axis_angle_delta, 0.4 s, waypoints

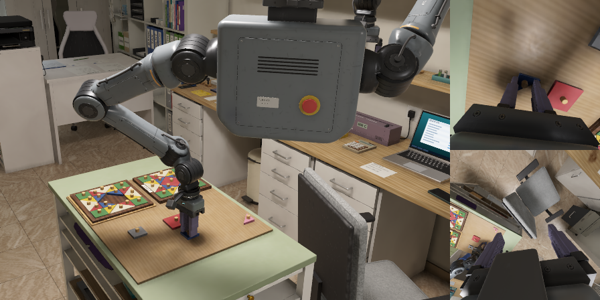R 495 -219 531, 0 0 -100, 0 -100 0, 94. L 135 284 34, 0 1 -100, 57 82 0, 30. Base. Camera -1138 -34 866, 91 15 -39, 17 -99 2

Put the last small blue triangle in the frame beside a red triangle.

right position: 0.0 0.0 0.0
left position: 0.0 0.0 -0.3; rotation: -0.82 -0.58 -0.05 0.1; gripper: 0.0
base: 0.0 0.0 0.0
